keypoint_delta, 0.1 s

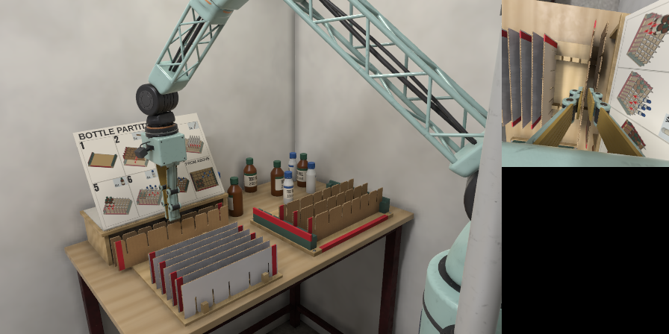R -252 483 1071, 2 100 0, -61 1 79, 12. Camera 620, -1 31 95, 100 4 0

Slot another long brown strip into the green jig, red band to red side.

R502505502497500499497500499
